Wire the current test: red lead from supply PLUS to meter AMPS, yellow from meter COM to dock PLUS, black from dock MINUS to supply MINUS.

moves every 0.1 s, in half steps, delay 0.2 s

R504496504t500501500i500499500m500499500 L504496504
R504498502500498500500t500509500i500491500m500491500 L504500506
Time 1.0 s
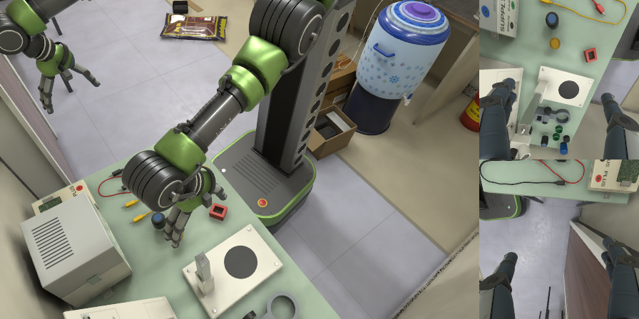C554 R389663420500600500430500428126t500425646i512574647m488574647e438577462 L485664327500600500570500572126t500575645i512426647m488426647e525578377

R504498500498496502500t500512500i500488500m500488500 L504504508498500502500
R504498498496492504500t500511499i500489499m500489499 L504512512494500504500
R506498494494486504500t500510499i500490499m500490499 L504520516490500508500
R508498490492478506500t500511500i500489500m500489500 L509528526488500510500
R512498486490472508500t500512500i500488500m500488500 L515532536484502514500
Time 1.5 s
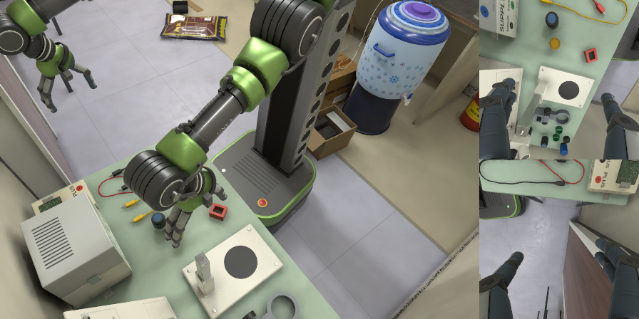C554 R389664420499600499432499427108t500437646i512562647m488562647e439578462 L485665328499600499570501572126t500575645i512426647m488426647e526580379

R514500484490468510500t500512500i500488500m500488500 L525532547482502516500
R514496484490466512500t500512500i500488500m500488500 L533528557480502516500
R516494484490464512500t500512500i500488500m500488500 L542522567482500516500
R518492486490464512500t500512500i500488500m500488500 L548516575484500514500
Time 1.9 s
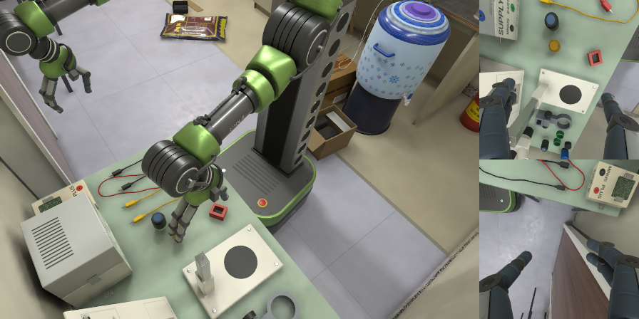C554 R390664417496600494443493418080t500451645i512548647m488548647e443584464 L487670332492599491570512571126t500575645i512426647m488426647e534592389

R518492488492464510500t500512500i500488500m500488500 L556510583484500514500
R520490492494464510500t500512500i500488500m500488500 L562506589486500512500
R522486493494464512500t500512500i500488500m500488500 L570502594488500510500
R522484495496464512500t500505499i500496499m500496499 L576498600490502510500
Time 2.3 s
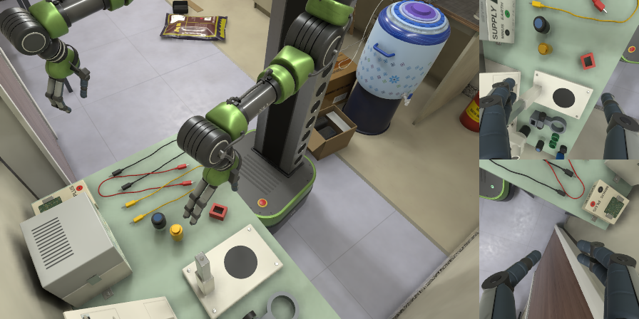C554 R392663414491599487463485408051t500465646i512534647m488534647e450590467 L494673344483597481568525569126t500575645i512426647m488426647e549605407

R524482497496464512500t500520493i500485496m500485496 L583494606492502508500
R526482499498464512500t500503499i500498499m500498499 L589492610
R526480503498464512500t500516494i500487496m500487496 L595488614498500504500
R528478505500466512500t500495503i500502502m500502502 L601486618
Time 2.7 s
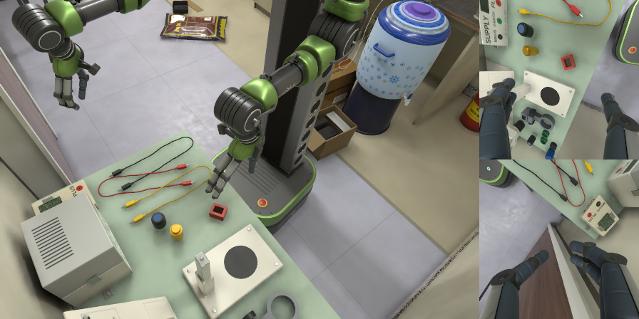C554 R395660413488598482484480403026t500479644i512522645m488522645e457595470 L506673360477594475567534566126t500575645i512426647m488426647e566611427

R528476507500466510500t500508498i500493499m500493499 L605484622
R528474509502466512500t500491504i500505503m500505503 L607482621502500498500
R530472513502466512500 L609478623504500496500
R530470515502466512500t500492503 L611472623508500496500
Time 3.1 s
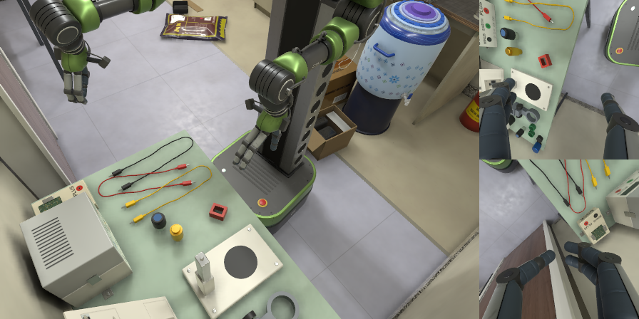C554 R400657413485597479506480402013t500486643i512516645m488516645e464600475 L523671380475593474566536566126t500575645i512426647m488426647e584610446

R530468519504468512500 L613468625508498494500
R531466521506468512500 L613464623510498492500
R533466525506470512500 L611458621510500490500
R531464527506470512500 L609452617512500490500
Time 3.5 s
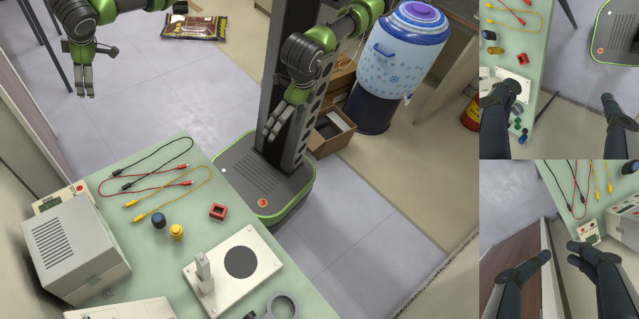C554 R404653415483596477524482405023t500479645i512519647m488519647e470604480 L539668398477594476567533567126t500575645i512426647m488426647e602601465

R529466525506474512500 L599452606512500492500
R525470525506478510500 L584454588510498492500
R519478522506484508500 L562464567508498494500
R512484514504488506500 L543472545
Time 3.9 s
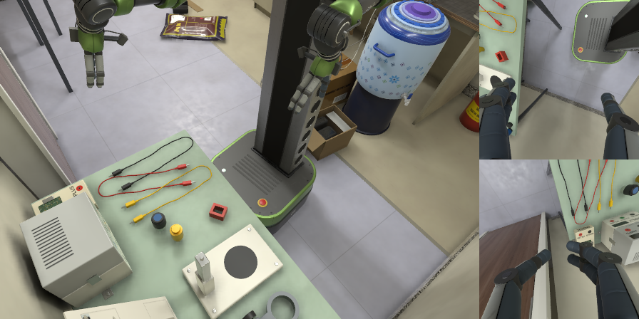C554 R410646419480595478544488411024t500479646i512520647m488520647e476607486 L560659421483597482568525569126t500575645i512426647m488426647e617586480

R508490508 L525484525504500496500
L512492512502500498500
hold
R500500500
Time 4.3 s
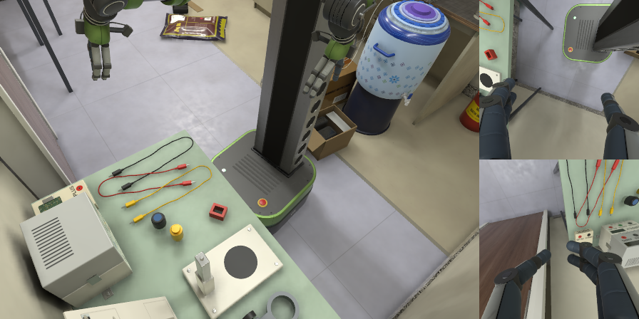C554 R412643422478595479551493414024t500479646i512520647m488520647e479609489 L568654430485598485568521570126t500575645i512426647m488426647e622576487

hold
hold
B500501500
B502505499
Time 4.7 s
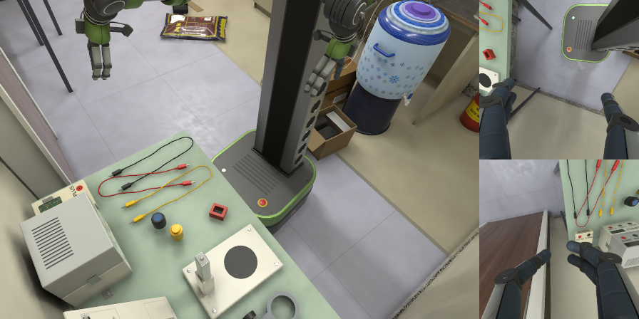C554 R412643422478595479552493415024t500479646i512520647m488520647e479609489 L569654431486598486568520571126t500575645i512426647m488426647e622576488

B504514496
B507524493
B510533491
B514540490
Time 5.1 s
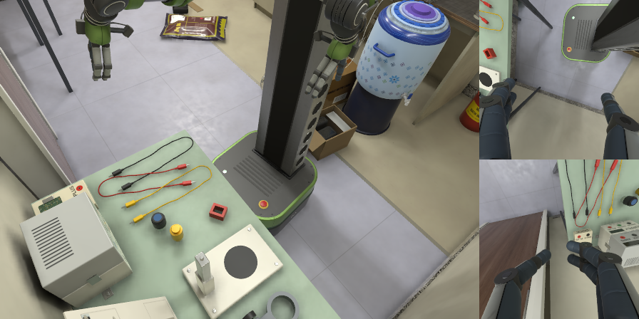C554 R413643421478595478551492414024t500479646i512520647m488520647e480609487 L570654428486598486569520570126t500575645i512426647m488426647e623576485

B516547488
B517553486
B518557485
B520560484
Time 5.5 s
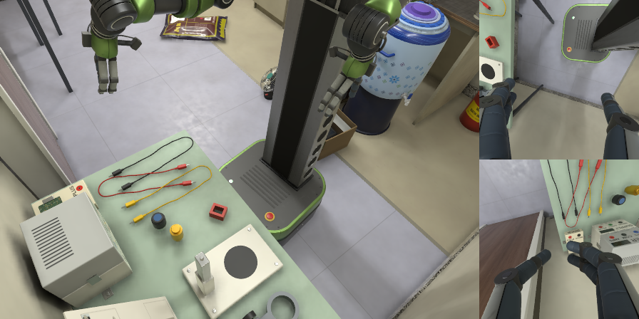C554 R420643409477595479549493413024t500479646i512520647m488520647e489609473 L577654412486598486571520568126t500575645i512426647m488426647e631576467

B521562483
B520563483
B520562484
B519559484
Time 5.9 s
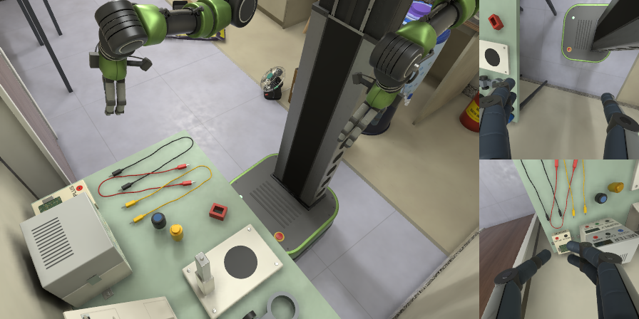C554 R430643388476595481544493410024t500479646i512520647m488520647e501609452 L587654382485598487574520564126t500575645i512426647m488426647e643576437

B518556485
B516551487
B515544488
B512537490
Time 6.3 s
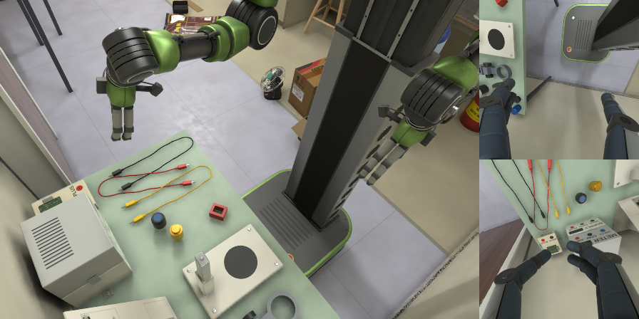C554 R437643371475595482540493409024t500479646i512520647m488520647e512609429 L594654358484598488577520561126t500575645i512426647m488426647e653576408

B509529492
L498498508 B506520495
B504511497
hold
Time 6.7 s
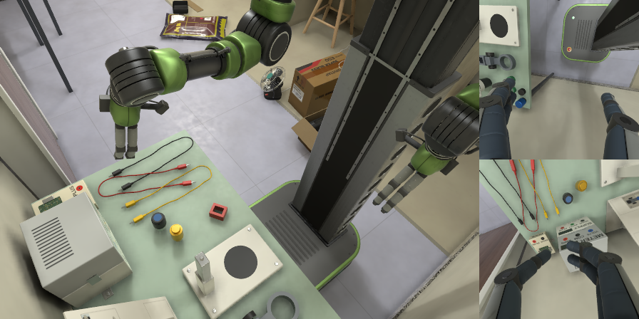C554 R442643358475595483537493407024t500479646i512520647m488520647e519609415 L598654340484598489579520558126t500575645i512426647m488426647e660576389

hold
hold
hold
hold
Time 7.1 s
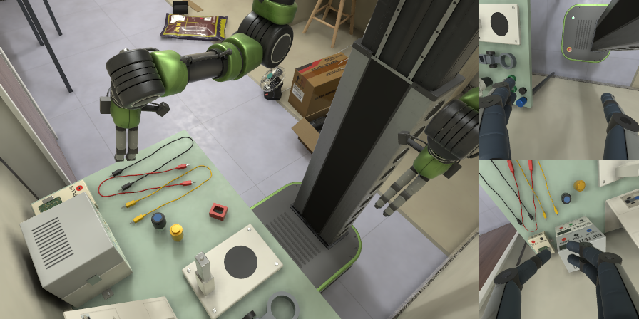C554 R442643357475595483536493407024t500479646i512520647m488520647e520609412 L598654339484598489579520558126t500575645i512426647m488426647e661575385

hold
hold
hold
hold
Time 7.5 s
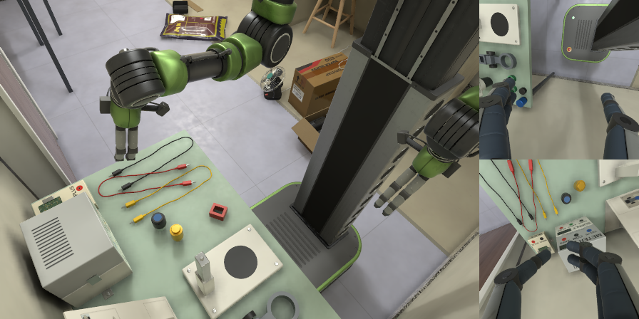C554 R442643357475595483536493407024t500479646i512520647m488520647e519609412 L598654339484598489579520558126t500575645i512426647m488426647e660576385

hold
R500502502 L500502502
R500508500e500510500 L500508500e500510500
R502520500e500522500 L502520500e500520500
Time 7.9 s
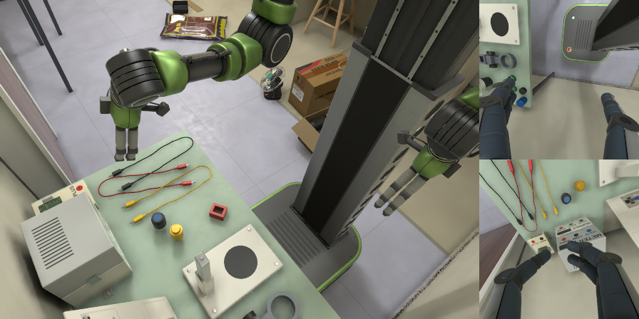C554 R442643357475595483536493407024t500479646i512520647m488520647e520609412 L598654339484598489579520558126t500575645i512426647m488426647e661576385

R502532500e500536500 L502534500e500534502
R502546502e500546500 L502546502e500544500
R500558502e502552502 L500558502e498552500
R500562502e502554502 L500562502e498556498
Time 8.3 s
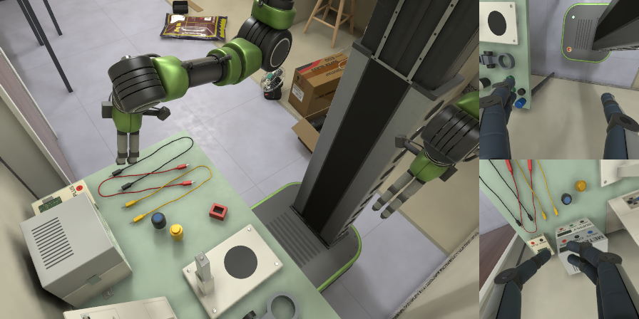C554 R442647357475595483536493407024t500479646i512520647m488520647e520611412 L599658339484598489579520558126t500575645i512426647m488426647e660578385

R500560502e502554502 L500562500e498556498
R502556500e500554500 L502556500e500554500
R502554500e500554500 L502554500e500554500
R502554500e500554500 L502552502e500554500
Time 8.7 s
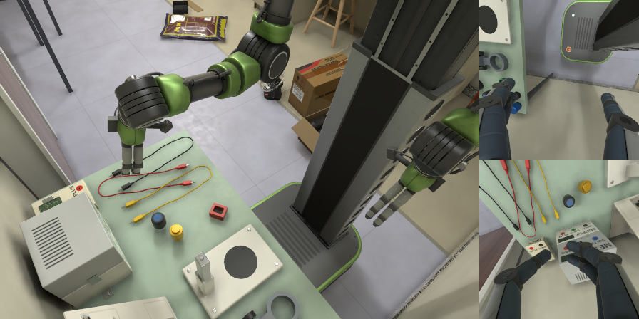C554 R442657357475595483536493407024t500479646i512520647m488520647e520620412 L598668339484598489579520558126t500575645i512426647m488426647e660588385

R500554502e500554500 L500554502e500554500
R500550502e500554500 L500552502e500552500
R500550502e500552500 L500552500e500552500
R502548500e500552500 L500548500e500550500
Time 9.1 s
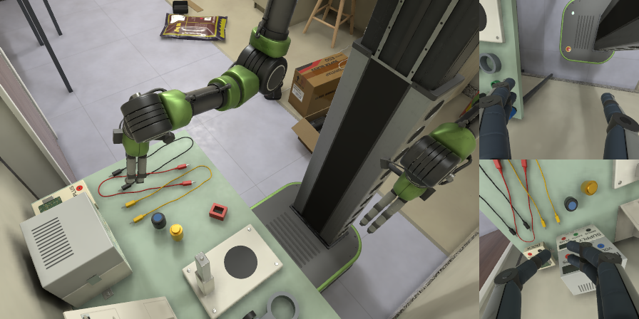C554 R442667357475595483536493407024t500479646i512520647m488520647e520630412 L598678339484598489579520558126t500575645i512426647m488426647e660597385

R502550500e500552500 L502550500e500550500
R502550500e500552500 L502550502e500552500
R500552502e500552500 L502552502e500552500
R500550502e500552500 L500550502e500552500
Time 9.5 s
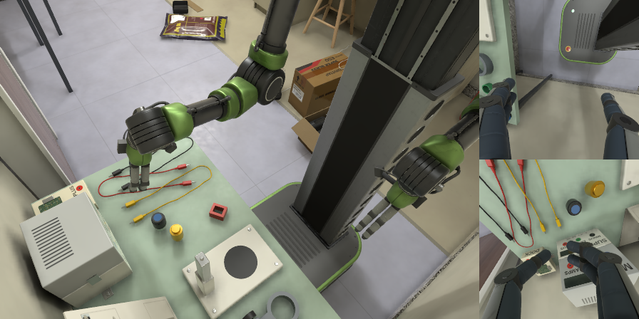C554 R442675357475595483536493407024t500479646i512520647m488520647e520638412 L598686339484598489579520558126t500575645i512426647m488426647e660606385

R500550502e500552500 L500552500e500552500
R500550500e500552500 L500550500e500552500
R500550500e500552500 L500550500e500552500
R500546500e500552498 L500546502e502550500
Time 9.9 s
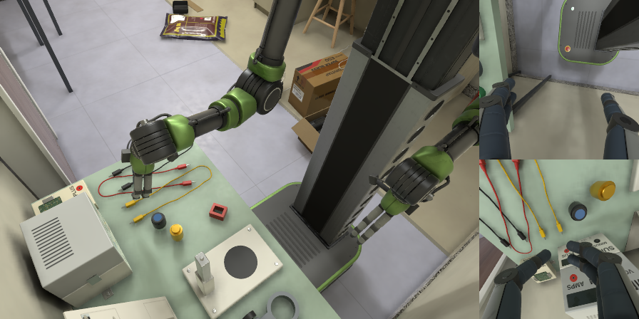C554 R442684357475595483536493407024t500479646i512520647m488520647e520647412 L598695339484598489579520558126t500575645i512426647m488426647e660615385

R502536502e498550498 L502536502e502546502
R502522502e498534498 L502524502e502532502
hold
R500502500 L500504500
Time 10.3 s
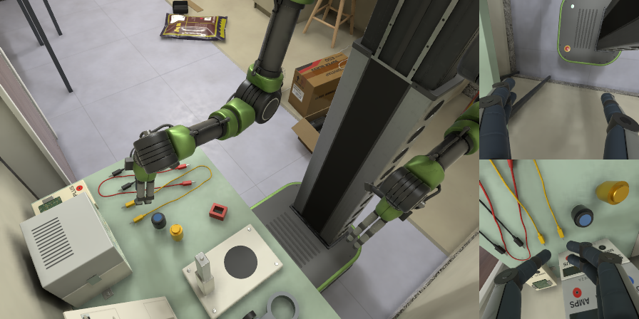C554 R442692357475595483536493407024t500479646i512520647m488520647e520656412 L599703339484598489579520558126t500575645i512426647m488426647e660623385

hold
hold
R496506498
R488514496502500498500
R476526489508500490500
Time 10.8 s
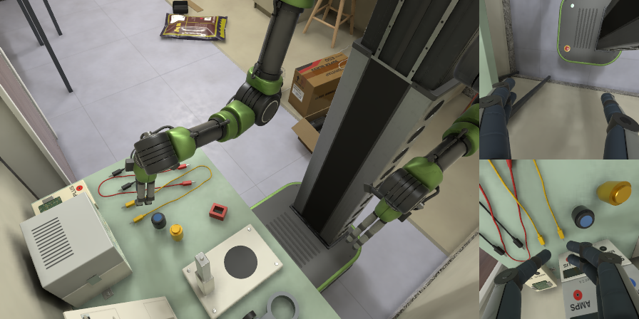C554 R442692357475595483536493407024t500479646i512520647m488520647e519658412 L599703339484598489579520558126t500575645i512426647m488426647e660625385

R466536483514502482500
R463544479517502478500
R467548479517502478500
R482552484512502484500
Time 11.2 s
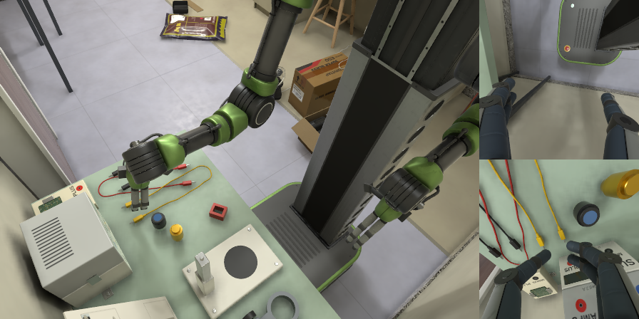C554 R438697355481597488536495407024t500479646i512520647m488520647e515656408 L599703339484598489579520558126t500575645i512426647m488426647e660625385

R498554488506502490500
R508546492502500496500
R512534496
R508518498
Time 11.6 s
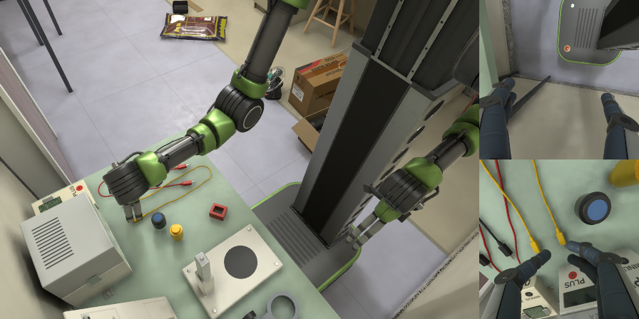C554 R435706352491599495534498406024t500479646i512520647m488520647e507652401 L598704339484598489579520558126t500575645i512426647m488426647e660625385

hold
hold
hold
hold
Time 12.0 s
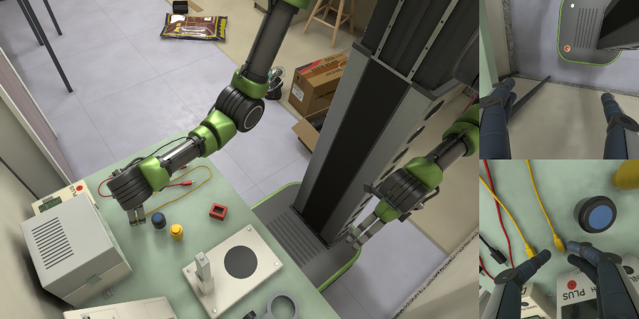C554 R437710352491599495535498406024t500479646i512520647m488520647e507652400 L598704339484598489579520558126t500575645i512426647m488426647e660625385

hold
hold
R502498502
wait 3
R504504502t500498500i500502500m500502500
R506512502
R508526502
R506534502
R504532502
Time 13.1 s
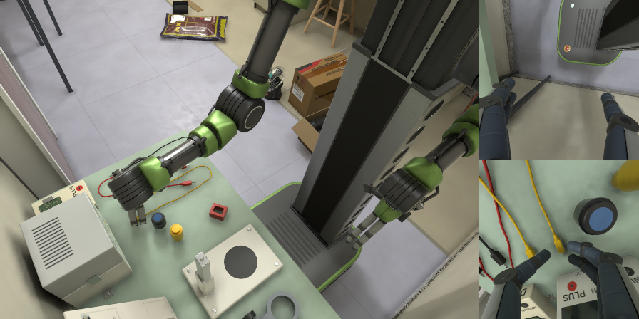C554 R437710352491599495535498406026t500478646i512521647m488521647e508652401 L598704339484598489579520558126t500575645i512426647m488426647e660625385

R502524502
hold
R500506502
Rt500505500i500496500m500495500
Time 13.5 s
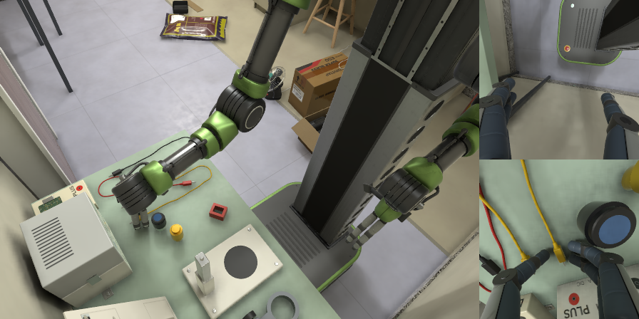C554 R438716352491599495535498406028t500477646i512522647m488522647e508652401 L598704339484598489579520558126t500575645i512426647m488426647e660625385

Ri500495500
Rt500505500m500494500
Rt500505500i500495500m500494500
Rt500505500i500495500m500494500
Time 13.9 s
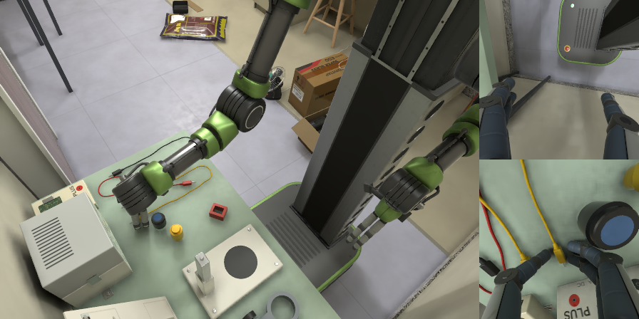C554 R438716352491599495535498406022t500480646i512520646m488518647e508652401 L599704339484598489579520558126t500575645i512426647m488426647e660625385

Rt500505500m500494500
Rt500505500i500496500m500494499
Rt500501500i500496500m500499499
R502504500i500496500
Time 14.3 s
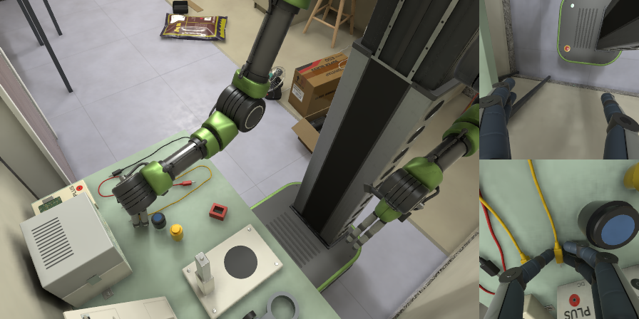C554 R437716352491599495534498406013t500484646i512515646m488513647e508652401 L599704339484598489579520558126t500575645i512426647m488426647e660625385

Rt500502499i500501500m500498499
Rt500510496i500495498m500491497
Rt500519491i500489495m500485494
Rt500523488i500483493m500481492
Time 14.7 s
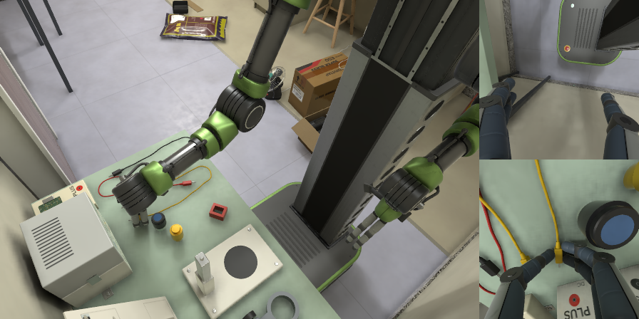C554 R438716352491599495534498406010t500485646i512512646m488512647e508652400 L599704339484598489579520558126t500575645i512426647m488426647e660625385

hold
Rt500520490m500481491
hold
hold
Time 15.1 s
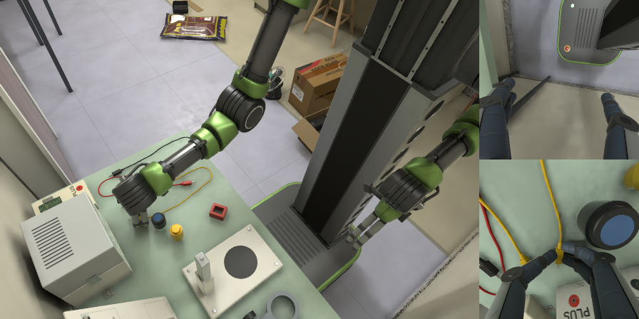C554 R438716352491599495535498406005t500489644i512512646m488510646e508652400 L599704339484598489579520558126t500575645i512426647m488426647e660625385

R498496496
R496490490500496500500
R490478480500486500500
R487470472500476500500t500514494i500488495m500485494
R487470470500466500500t500513495m500486494
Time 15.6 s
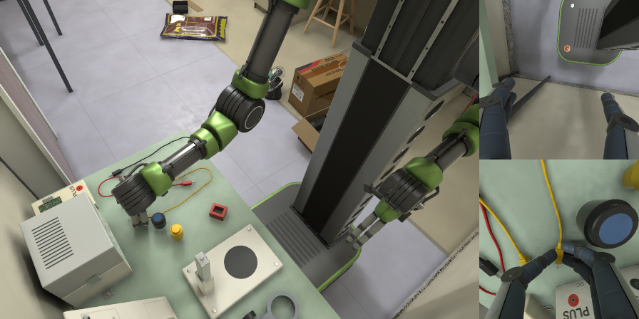C554 R437716351491599495535498406005t500489644i512512646m488510646e508652400 L598704339484598489579520558126t500575645i512426647m488426647e660625385

R493478474500460500500
R497488478500456500500t500514494i500489495
R500494480500454500500
R504502482498454500500
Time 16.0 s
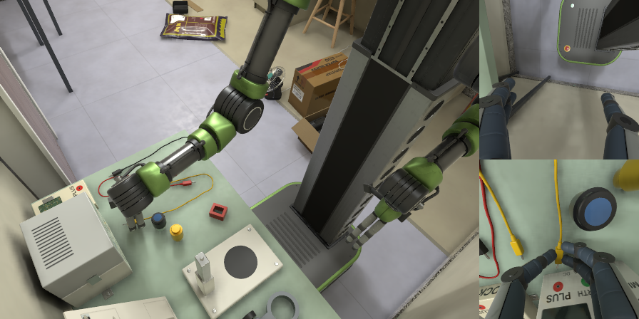C554 R435711346492599493551498414006t500488645i512512646m488510647e507651398 L598704339484598489579520558126t500575645i512426647m488426647e660625385

R508508482498454500500
R514518482500456500500
R518526482500462502500
R520528486500474502500
